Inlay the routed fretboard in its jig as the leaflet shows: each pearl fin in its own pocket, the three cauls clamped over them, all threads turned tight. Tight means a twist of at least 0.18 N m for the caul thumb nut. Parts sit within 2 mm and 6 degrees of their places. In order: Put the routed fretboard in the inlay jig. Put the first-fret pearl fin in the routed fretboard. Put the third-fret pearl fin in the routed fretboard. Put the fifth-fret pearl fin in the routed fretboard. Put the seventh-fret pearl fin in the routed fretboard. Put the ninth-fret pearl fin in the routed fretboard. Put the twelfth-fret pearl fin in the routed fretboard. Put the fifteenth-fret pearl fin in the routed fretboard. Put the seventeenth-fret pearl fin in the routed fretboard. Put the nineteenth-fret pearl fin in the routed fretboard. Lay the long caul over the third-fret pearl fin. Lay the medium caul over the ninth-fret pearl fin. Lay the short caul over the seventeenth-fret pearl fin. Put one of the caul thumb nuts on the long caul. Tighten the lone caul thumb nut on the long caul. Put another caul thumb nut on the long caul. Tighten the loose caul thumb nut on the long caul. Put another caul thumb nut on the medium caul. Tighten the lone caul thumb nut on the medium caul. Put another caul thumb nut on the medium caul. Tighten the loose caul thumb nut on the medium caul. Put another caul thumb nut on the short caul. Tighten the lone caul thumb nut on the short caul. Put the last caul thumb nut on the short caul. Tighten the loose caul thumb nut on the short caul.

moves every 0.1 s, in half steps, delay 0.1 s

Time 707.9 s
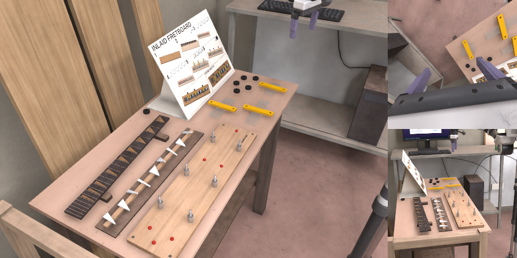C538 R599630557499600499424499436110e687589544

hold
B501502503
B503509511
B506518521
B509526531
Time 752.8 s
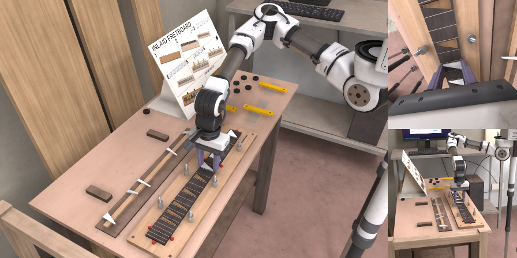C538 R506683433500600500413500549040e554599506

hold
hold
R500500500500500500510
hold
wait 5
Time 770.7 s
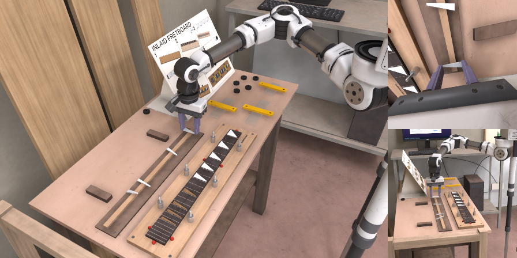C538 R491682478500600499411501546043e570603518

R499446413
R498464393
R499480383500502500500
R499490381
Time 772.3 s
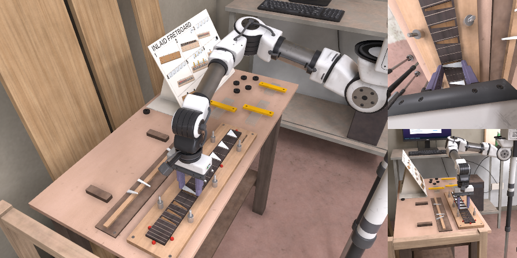C538 R492682409500600499413501549043e536602486

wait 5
R500502500
R500506500
R500506500
R500504500
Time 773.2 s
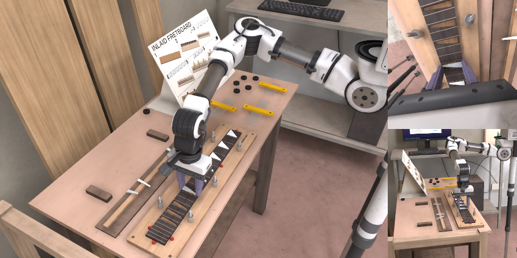C538 R492682410500600499413501549043e536602486

R500504500
R500504500
hold
hold
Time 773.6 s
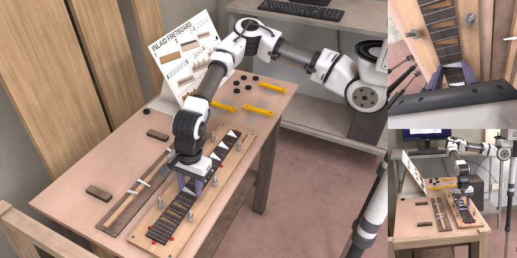C538 R492683410500600499413501549043e536602486

hold
hold
hold
R500500500500500500510
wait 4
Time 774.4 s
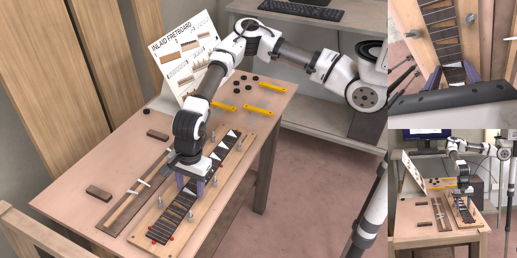C538 R492683410500600499413501549053e536602486

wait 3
R494482500499502497500
R480466501497502497500
R444462505496504494500
R405468511494504489500
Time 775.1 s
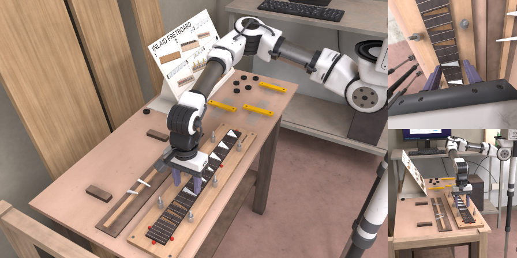C538 R489678410502600498414503550053e536601486

R381482511493506486500
R374494511492506488500
R388508510493504491500
R403516510495504491500
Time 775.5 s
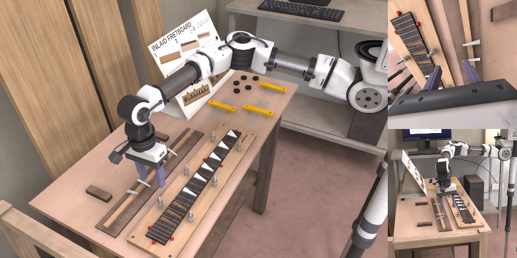C538 R464675412512599492417514553053e529607474

R423522509496504494500
R455530505496502494500
R480530502497502497500
R491520501
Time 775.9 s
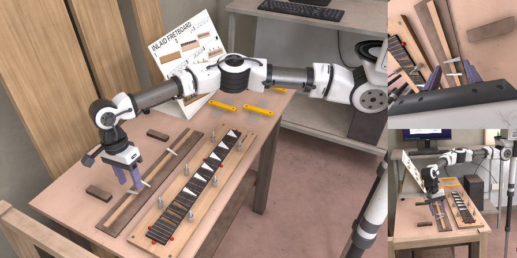C538 R451681413518598488419522554053e523615457

R496508500
R498502499
hold
hold
hold
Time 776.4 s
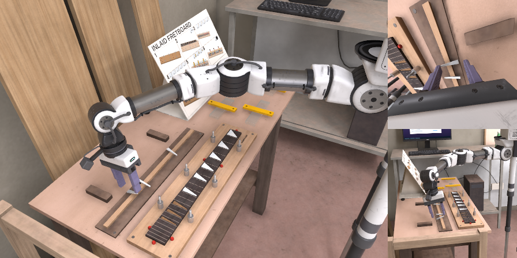C538 R450683413517598488419521555053e523617455

hold
hold
hold
R500500500500500500483
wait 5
R500502500500498500500
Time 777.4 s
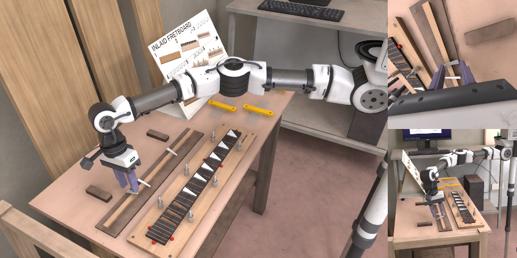C538 R450683413517598488419521555036e523617455

R499510502501492498500
R501514503501490498500
R503516499500494500500
R503512497
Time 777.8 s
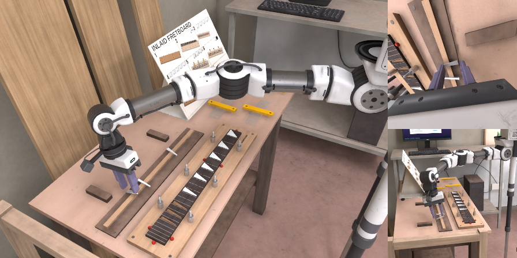C538 R450684413519598489417522551036e523618453

R509506495
R514502493
R514500493
R511498494
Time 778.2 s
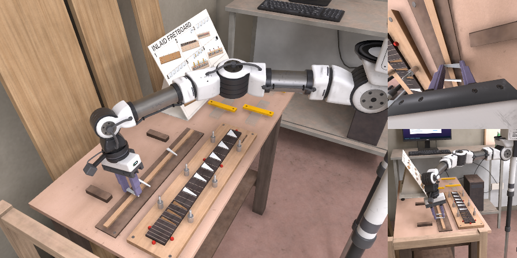C538 R452686412518598489416522551036e523619455

R503494497
R497488501501500503500
R498484504503500508500
R504482506509500515500
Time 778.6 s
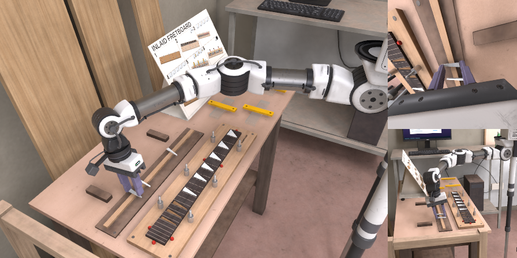C538 R453684411518598489416521551036e523618457

R510486506515500521500
R513494505514500523500
R509498504509500515500
R504498502504500506500
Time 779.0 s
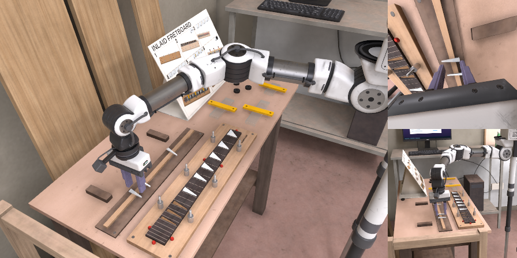C538 R454682413503600498415504552036e526611466

hold
hold
hold
hold
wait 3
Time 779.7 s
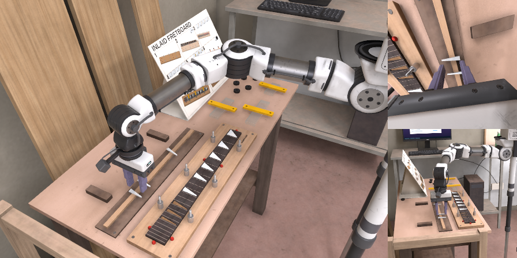C538 R455681413501600499414501552036e526610467

R500500500500500500517
hold
hold
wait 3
R499502497
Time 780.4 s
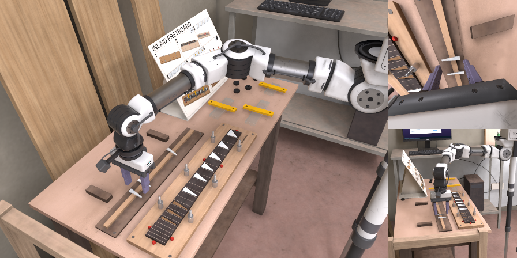C538 R455681413501600499414501552053e526610467

R497508492
R495514487
R496518490
R498518495
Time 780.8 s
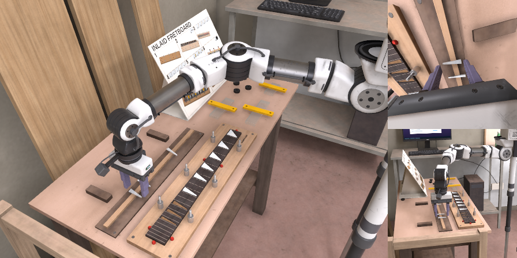C538 R454683411501600499414501552053e526611465

hold
R498502499
hold
hold
R500500500500500500487
